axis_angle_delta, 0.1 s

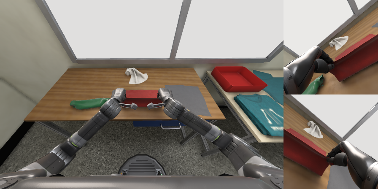R 473 -121 950, 40 2 -92, 92 3 40, 0, tips 16 43 125, 23 52 126, 4 50 126, -13 47 122, -28 49 109. L 472 116 950, 40 -1 -92, -91 3 -40, 0, tips 14 -41 125, 19 -53 126, 3 -49 126, -13 -47 122, -27 -49 110. Base. Head 0 49. Camera 72 0 1445, 66 0 -76, 0 -100 0

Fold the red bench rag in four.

right position: 3.0 -0.1 0.1; rotation: -0.06 1.00 0.00 8.1; thumb: 0.2 2.5 -1.0; index: -0.4 -1.6 -0.7; middle: 0.1 -0.8 -0.4; little: 0.0 0.0 0.0
left position: 3.0 0.2 0.2; rotation: 0.07 1.00 0.00 8.1; thumb: 0.4 -2.3 -1.0; index: 0.1 1.6 -0.7; middle: 0.2 0.7 -0.4; ring: 0.0 -0.1 0.0; little: 0.0 0.0 0.0
base: 0.0 0.0 0.0
